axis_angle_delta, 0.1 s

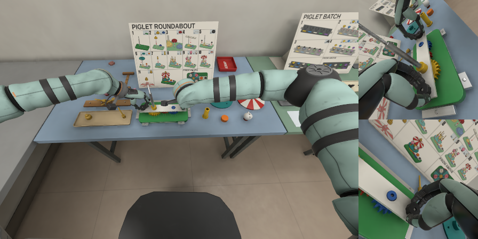R 549 -8 54, 0 0 -100, 100 -6 0, 20, tips 12 23 104, 20 55 105, 5 56 105. L 538 181 54, 0 0 -100, -47 88 0, 19, tips 13 -23 104, 20 -55 105, 5 -55 105. Base. Head 1 46. Camera 171 4 518, 54 1 -84, 2 -100 0

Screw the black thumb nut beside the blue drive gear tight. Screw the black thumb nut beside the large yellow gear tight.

right position: -0.1 0.0 0.1; rotation: -0.89 0.43 0.16 0.3; gripper: 0.5; thumb: 0.3 1.0 -0.2; index: -0.1 -0.6 -0.2; middle: 0.0 -0.4 -0.1
left position: -0.1 0.0 0.0; rotation: -0.10 0.48 -0.87 0.3; gripper: 0.4; thumb: 0.1 -1.2 -0.3; index: -0.1 0.5 -0.1; middle: 0.0 0.7 -0.3
base: 0.0 0.0 0.0
